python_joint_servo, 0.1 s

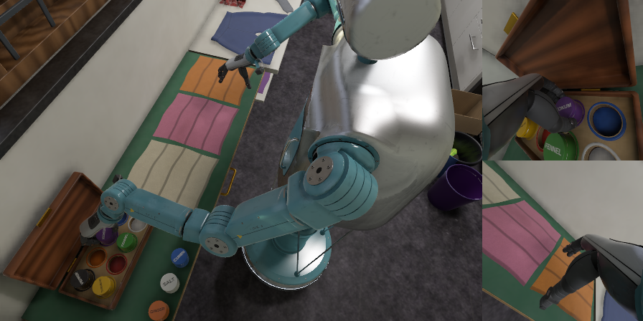R joints 42 76 -70 126 25 -53 70, 400 -321 903, 0 0 -100, 100 0 0, 96, tips 15 -12 123, 21 106 124, 4 106 125. L joints 39 13 -13 61 -11 -69 54, 601 355 832, 0 0 -100, -71 -71 0, 41, tips 16 -18 124, 21 -74 125, 4 -73 125. Torso joints 371. Base. Camera 162 506 1696, 12 -52 -85, -96 -29 4
right.servo_j([0.725, 1.326, -1.218, 2.198, 0.429, -0.933, 1.215])
right.gripper.move(0.096)
right.move_thumb(0.015, -0.012, 0.123)
right.move_index(0.021, 0.106, 0.124)
right.move_middle(0.004, 0.106, 0.125)
left.servo_j([0.673, 0.232, -0.220, 1.062, -0.196, -1.206, 0.944])
left.gripper.move(0.041)
left.move_thumb(0.016, -0.018, 0.124)
left.move_index(0.021, -0.074, 0.125)
left.move_middle(0.004, -0.073, 0.125)
torso.move(0.371)
base.move(0.000, 0.000, 0.000)

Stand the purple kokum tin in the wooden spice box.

right.servo_j([0.726, 1.327, -1.218, 2.199, 0.430, -0.934, 1.215])
left.servo_j([0.675, 0.233, -0.227, 1.044, -0.194, -1.191, 0.953])
left.gripper.move(0.026)
left.move_thumb(0.017, -0.035, 0.121)
left.move_index(0.020, -0.063, 0.123)
left.move_middle(0.004, -0.068, 0.124)
